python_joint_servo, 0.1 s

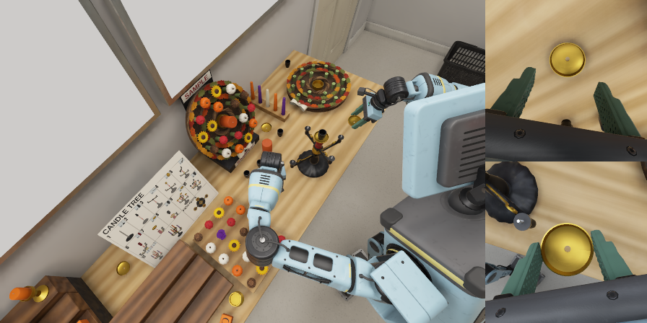R joints 107 46 -73 105 -97 77 9, 553 -167 188, 27 32 -91, 75 -66 -1, 57. L joints 119 47 -101 92 -88 81 20, 544 279 95, -1 0 -100, 43 90 0, 69. Torso joints 414. Base. Camera 200 515 1113, 44 -16 -88, -53 -84 -11
right.servo_j([1.865, 0.807, -1.272, 1.839, -1.691, 1.347, 0.161])
right.gripper.move(0.057)
left.servo_j([2.070, 0.813, -1.768, 1.611, -1.540, 1.416, 0.343])
left.gripper.move(0.069)
torso.move(0.414)
base.move(0.000, 0.000, 0.000)

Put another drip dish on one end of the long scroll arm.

right.servo_j([1.866, 0.805, -1.270, 1.841, -1.688, 1.349, 0.160])
right.gripper.move(0.047)
